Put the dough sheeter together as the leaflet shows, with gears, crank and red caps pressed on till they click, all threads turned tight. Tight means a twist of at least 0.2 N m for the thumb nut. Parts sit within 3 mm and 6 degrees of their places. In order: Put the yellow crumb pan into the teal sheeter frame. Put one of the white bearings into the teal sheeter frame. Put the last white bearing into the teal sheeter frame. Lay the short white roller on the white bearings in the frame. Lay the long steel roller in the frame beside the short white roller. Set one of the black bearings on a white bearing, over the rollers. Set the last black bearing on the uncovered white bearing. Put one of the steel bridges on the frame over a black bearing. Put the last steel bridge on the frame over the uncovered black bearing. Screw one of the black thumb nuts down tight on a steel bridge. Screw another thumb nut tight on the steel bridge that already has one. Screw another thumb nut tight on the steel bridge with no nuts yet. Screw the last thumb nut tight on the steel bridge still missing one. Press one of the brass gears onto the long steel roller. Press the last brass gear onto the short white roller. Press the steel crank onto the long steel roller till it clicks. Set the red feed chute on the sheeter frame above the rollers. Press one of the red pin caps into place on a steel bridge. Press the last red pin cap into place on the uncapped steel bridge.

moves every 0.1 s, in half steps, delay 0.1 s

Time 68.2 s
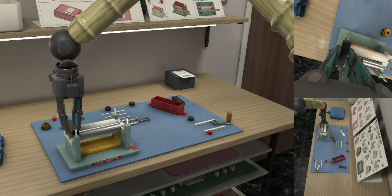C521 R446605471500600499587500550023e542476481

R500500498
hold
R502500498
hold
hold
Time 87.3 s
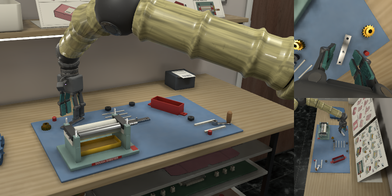C521 R434624530500600499414500552053e487518433

hold
R502512498500500500481
R502528500
R500536502
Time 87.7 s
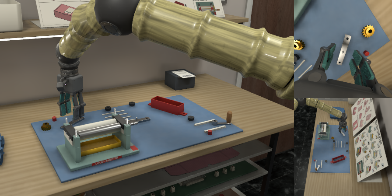C521 R434625530500600499414500552053e487518434

R498532500
R500520498
R502506498
hold
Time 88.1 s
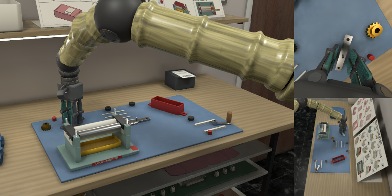C521 R434632531500600499414501552034e487522435

hold
hold
R502498498500500502477
hold
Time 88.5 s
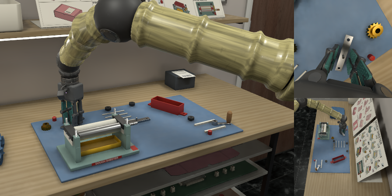C521 R434632530500600499414500552034e487522435

R500500502500500500500
R500502502
hold
hold
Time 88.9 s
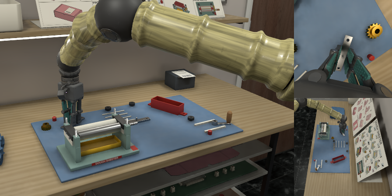C521 R434631530500600499414500552020e487522435

R502486498e499494492
R503468492500496500500e500480484
R508454477500488500500
R516448458500480500500
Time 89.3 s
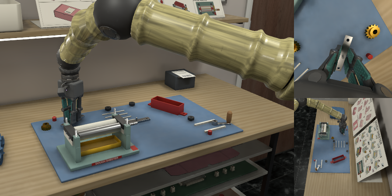C521 R434628530500600499413500550020e487520434

R523438435502470500500
R531430414502460500500e513418432
R534424400500452498500e521414429
R537424396500446498500e528416439
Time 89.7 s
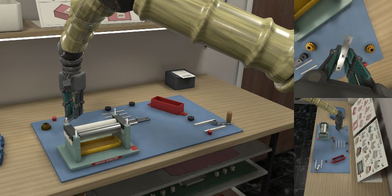C521 R439616516499600499404499527020e489504421

R535428396500444498500e534418444
R529434398500444498500e537424448
R517446398498444498500e537432448
R508460403498448498500e536442444
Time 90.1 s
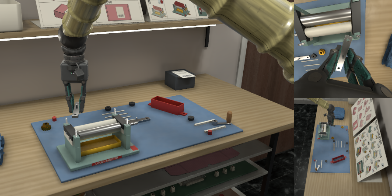C521 R447600493499600500401499486020e497483405

R503476415498458498500e533454446
R500482420500466498500
R499488430500472500500
R498500446500480500500
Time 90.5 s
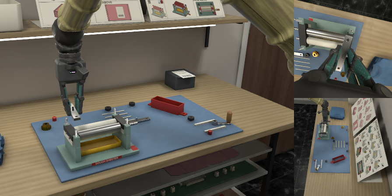C521 R447596475500600500409500458020e504473394

R499518472498488500500
R499528490
R500520498
hold
